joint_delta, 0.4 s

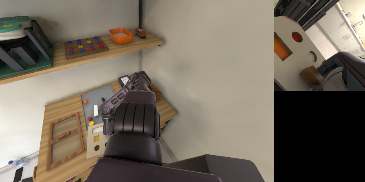R joints -5 70 -36 108 98 -52 -111, 257 -250 99, 19 8 -98, -42 91 -1, 11, tips 13 27 104, 19 50 105, 5 50 105, -9 35 47, -18 35 43. Torso joints 895. Base. Head -83 49. Camera 60 -82 753, 8 -65 -75, -99 -12 0

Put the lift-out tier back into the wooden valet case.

R442528517550464660680489t502517494i499491497m500491496r500500500l500500500 B500500500
